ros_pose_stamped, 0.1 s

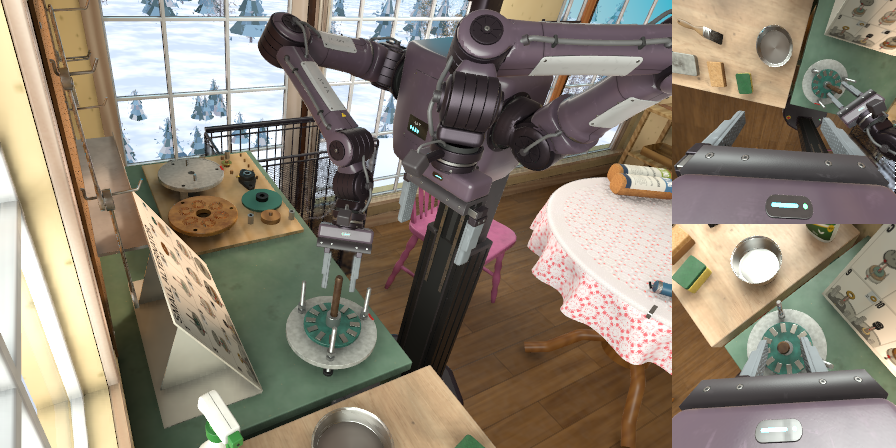R 429 97 181, 34 37 -86, 74 -67 0, 46. L 426 285 433, 0 0 -100, 0 -100 0, 110. Base. Camera 921 632 836, -54 -62 -57, -80 59 11
right_pose: {position: {x: 0.4293, y: 0.0973, z: 0.1806}, orientation: {x: -0.883, y: -0.391, z: -0.238, w: 0.105}}
right_gripper: {position: 0.0461}
left_pose: {position: {x: 0.4264, y: 0.2851, z: 0.4325}, orientation: {x: 1.000, y: 0.000, z: -0.001, w: 0.001}}
left_gripper: {position: 0.1100}
base: {forward: 0.0000, left: 0.0000, turn_left: 0.000}

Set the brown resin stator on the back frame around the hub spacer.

right_pose: {position: {x: 0.4316, y: 0.0947, z: 0.2169}, orientation: {x: -0.889, y: -0.381, z: -0.237, w: 0.098}}
right_gripper: {position: 0.0501}
left_pose: {position: {x: 0.4266, y: 0.2854, z: 0.4322}, orientation: {x: 1.000, y: 0.000, z: -0.001, w: 0.000}}
